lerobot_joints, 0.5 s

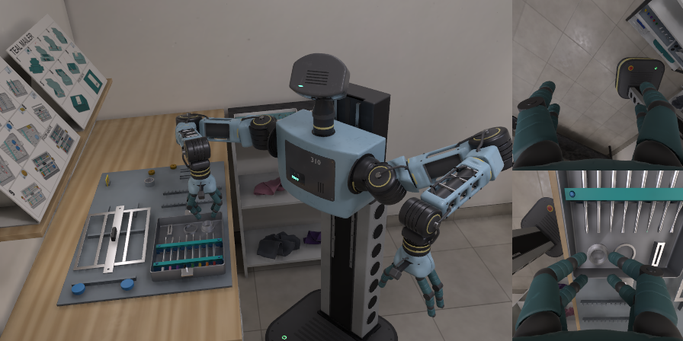R joints 81 66 -68 132 97 -103 103, 354 -219 80, 0 0 -100, 79 -61 0, 28, tips 18 -22 131, 19 22 131, -19 22 131, -19 -23 131. L joints 50 134 -47 132 118 -81 96, 252 441 111, 0 0 -100, 0 -100 0, 112, tips 19 66 131, 19 -66 131, -19 -66 131, -19 66 131. Torso joints 602. Base. Camera 1056 860 980, -56 -65 -51, -73 68 -6
{"right_j1.pos": 81.3, "right_j2.pos": 66.5, "right_j3.pos": -68.0, "right_j4.pos": 131.9, "right_j5.pos": 96.6, "right_j6.pos": -102.6, "right_j7.pos": 103.0, "right_grip.pos": 25, "right_thumb_x.pos": 18.4, "right_thumb_y.pos": -22.4, "right_thumb_z.pos": 131.2, "right_index_x.pos": 18.6, "right_index_y.pos": 22.3, "right_index_z.pos": 130.9, "right_middle_x.pos": -18.6, "right_middle_y.pos": 22.1, "right_middle_z.pos": 130.8, "right_ring_x.pos": -18.6, "right_ring_y.pos": -22.8, "right_ring_z.pos": 130.6, "left_j1.pos": 50.0, "left_j2.pos": 134.1, "left_j3.pos": -47.0, "left_j4.pos": 132.1, "left_j5.pos": 117.6, "left_j6.pos": -80.6, "left_j7.pos": 96.1, "left_grip.pos": 100, "left_thumb_x.pos": 18.6, "left_thumb_y.pos": 66.1, "left_thumb_z.pos": 131.0, "left_index_x.pos": 18.6, "left_index_y.pos": -66.1, "left_index_z.pos": 131.0, "left_middle_x.pos": -18.6, "left_middle_y.pos": -66.1, "left_middle_z.pos": 131.0, "left_ring_x.pos": -18.6, "left_ring_y.pos": 66.1, "left_ring_z.pos": 131.0, "t1.pos": 602.3, "forward.pos": 0.0, "left.pos": 0.0, "turn_left.pos": 0.0}

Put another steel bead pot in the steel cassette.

{"right_j1.pos": 81.2, "right_j2.pos": 66.9, "right_j3.pos": -68.0, "right_j4.pos": 132.1, "right_j5.pos": 96.7, "right_j6.pos": -102.5, "right_j7.pos": 102.7, "right_grip.pos": 26, "right_thumb_x.pos": 18.1, "right_thumb_y.pos": -22.1, "right_thumb_z.pos": 131.2, "right_index_x.pos": 18.6, "right_index_y.pos": 22.1, "right_index_z.pos": 130.9, "right_middle_x.pos": -18.6, "right_middle_y.pos": 22.2, "right_middle_z.pos": 130.7, "right_ring_x.pos": -18.6, "right_ring_y.pos": -22.9, "right_ring_z.pos": 130.5, "left_j1.pos": 50.1, "left_j2.pos": 134.3, "left_j3.pos": -46.8, "left_j4.pos": 132.4, "left_j5.pos": 117.7, "left_j6.pos": -80.6, "left_j7.pos": 96.3, "left_grip.pos": 100, "left_thumb_x.pos": 18.6, "left_thumb_y.pos": 66.1, "left_thumb_z.pos": 131.0, "left_index_x.pos": 18.6, "left_index_y.pos": -66.1, "left_index_z.pos": 131.0, "left_middle_x.pos": -18.6, "left_middle_y.pos": -66.1, "left_middle_z.pos": 131.0, "left_ring_x.pos": -18.6, "left_ring_y.pos": 66.1, "left_ring_z.pos": 131.0, "t1.pos": 602.3, "forward.pos": 14.3, "left.pos": 26.2, "turn_left.pos": 6.7}
